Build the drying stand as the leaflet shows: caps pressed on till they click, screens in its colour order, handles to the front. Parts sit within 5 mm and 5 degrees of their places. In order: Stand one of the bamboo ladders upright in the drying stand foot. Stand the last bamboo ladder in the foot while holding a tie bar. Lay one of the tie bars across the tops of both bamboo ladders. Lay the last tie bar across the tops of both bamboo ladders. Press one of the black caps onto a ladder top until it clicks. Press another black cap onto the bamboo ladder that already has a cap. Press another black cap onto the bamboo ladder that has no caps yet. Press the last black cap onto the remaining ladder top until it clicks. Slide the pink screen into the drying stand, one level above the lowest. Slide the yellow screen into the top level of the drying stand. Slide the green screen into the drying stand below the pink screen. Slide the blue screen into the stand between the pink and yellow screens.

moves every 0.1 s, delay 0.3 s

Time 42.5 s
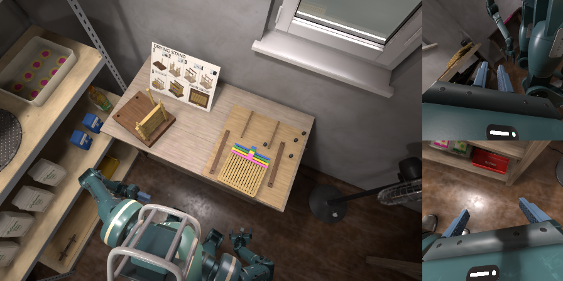C569 R552924254516584552598481501110e561807210 L415852293595497469484581443023e362779307

hold
hold
hold
hold
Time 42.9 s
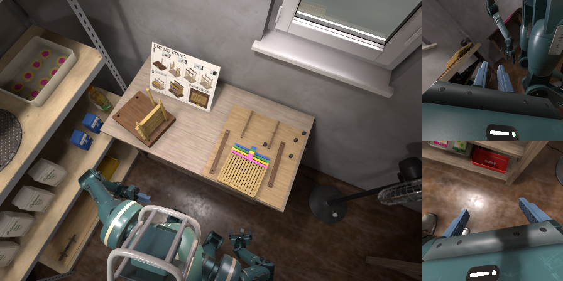C569 R552924255516584551598481501110e561807210 L415852294595496469484581443023e362779307

R500504500e500504500 L500504500e500504500
R500512500e500512500 L500512500e500512500
R500520500e500520500 L500519500e500520500
R500523500e500523500 L500523500e500523500
R500521500e501521500 L500521500e499521500
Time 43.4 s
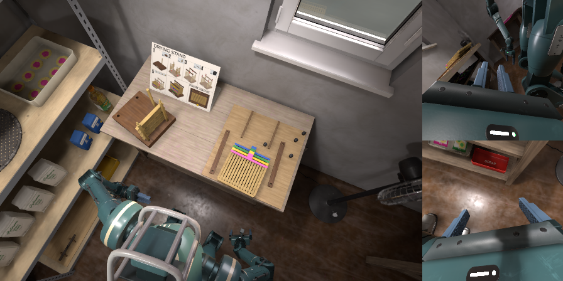C569 R552926255516584551598481501110e560809210 L415853294595496469484581443023e362781307

R500515500e502515500 L500515500e499515500
hold
hold
hold
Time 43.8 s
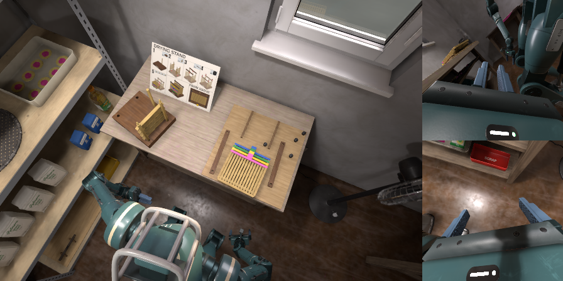C569 R552935255516584551598481501110e561818210 L415862294595496469484581443023e362789307

hold
hold
R500496513502497498460
R500492527504494496460
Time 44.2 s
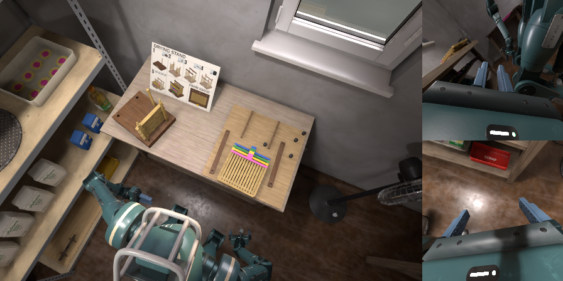C569 R552935255516584551598481501110e561818210 L415863294595496469484581443023e362789307

R499485542507491494460
R497480547508490493460
R493473551509490492460
R488468549509491492460
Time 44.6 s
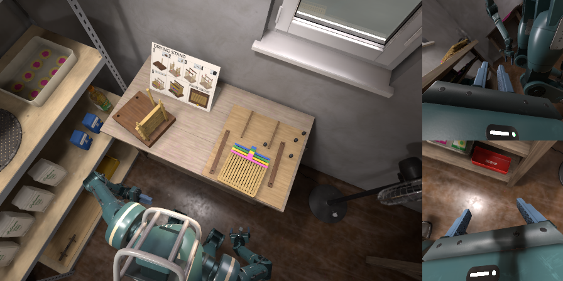C569 R552933262516582555597477506091e561818213 L415863294595496469484581443023e362790307

R484462545509492492468
R481459539509494492500e508490514
R477456533508496493500e508489513
R474455527508497494500e507491511
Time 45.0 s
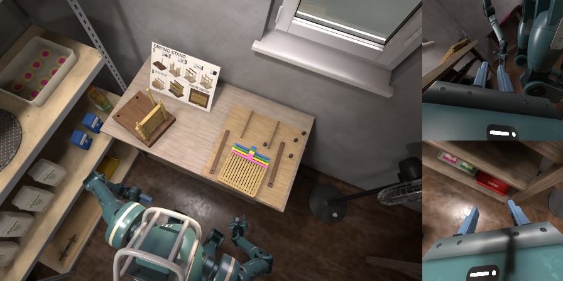C569 R549921282517572567592465515055e563815220 L415863294595496469484581443023e362790307

R472453522507499495500
R470452518506500495500
R469452514506501496500
R468452510506502496500
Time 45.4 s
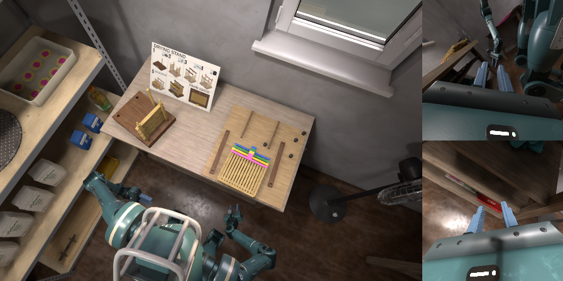C569 R539903295519562576587454516037e566811224 L415863294595496469484581443023e362790307

R467451507505503497500
R467451506505504498500e493501513
R468451506504504499500
R469451506504505499500
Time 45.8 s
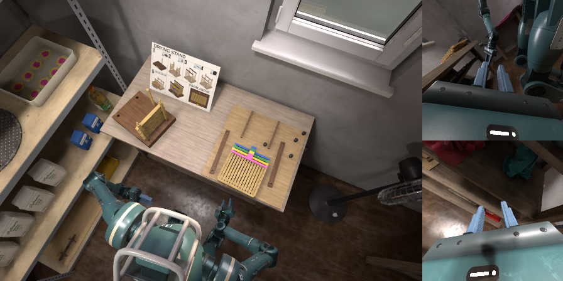C569 R526883300524555580585448510037e566810227 L415863294595496469484581443023e362790307

R470450507504506501500
R471450507504506503500e480514506
R472448509504507506500e474521497
R475448510503508508500e466525493
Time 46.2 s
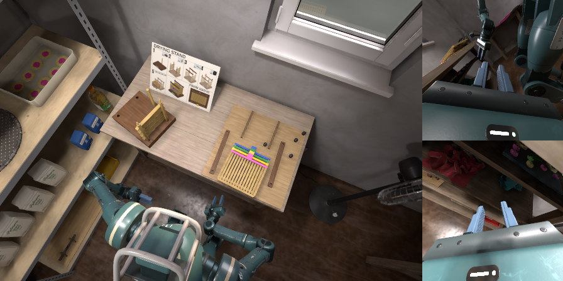C569 R514865302529551581584446504037e563811232 L415863294595496469484581443023e362790307

R479449513503510511500e460525493
R483450514503511513500e454524495
R488456514502511516500e453520497
R493463513501510517500e455516499
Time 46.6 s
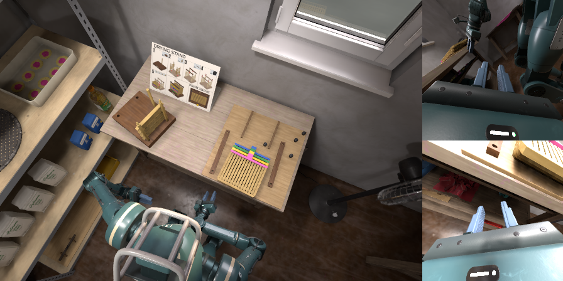C569 R501841306534551579589455491037e548821231 L415863294595496469484581443023e362789307

R498468514501510517500e456512499
R501473514501510517500e455509499
R504483518501509517500e462504500
R507493523500508515500e474500505
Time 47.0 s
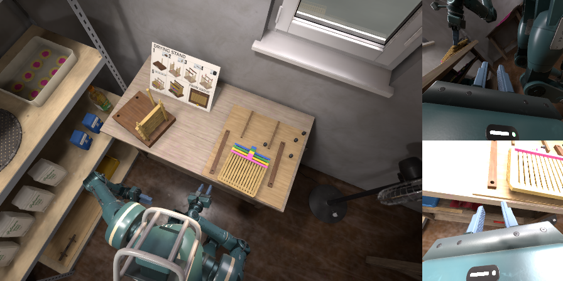C569 R497824311533557575594476476037e529828231 L415863294595496469484581443023e362790307

R509504524500505510500e490498507
R508512522
R505511514
R502506506
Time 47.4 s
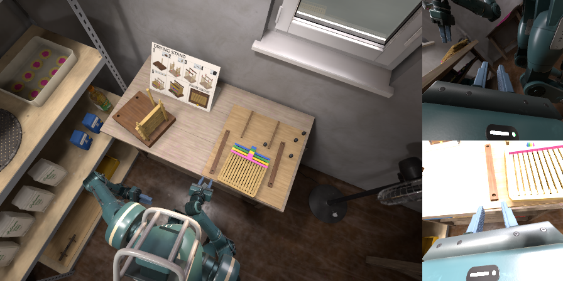C569 R499818319528564571594498465037e518829232 L415863294595496469484581443023e362790307

R501501502
hold
R500500500
hold
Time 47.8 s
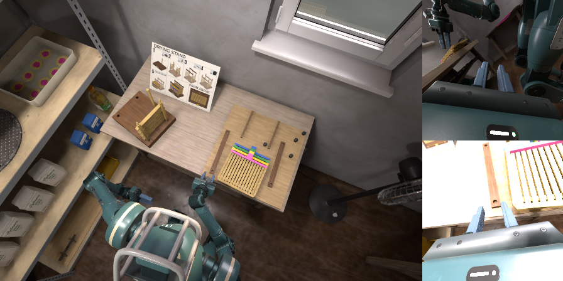C569 R501822324528564571593500464037e519829233 L415863294595496469484581443023e362790307

R500500500501500500500
R501502503504500498500
R503505506508500497500
R504508508511500496500
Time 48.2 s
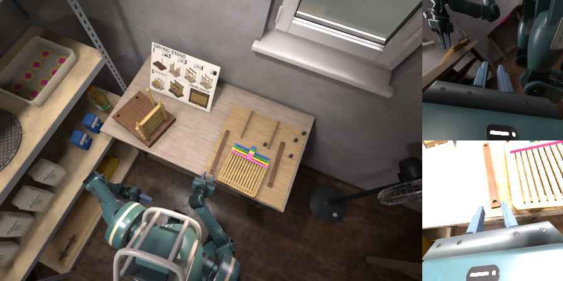C569 R501822325528564571593500464037e519829233 L415863294595496469484581443023e362790307

R504507509512500496500
R504507509512500495500
R504507508512500495500
R504507507511500496500
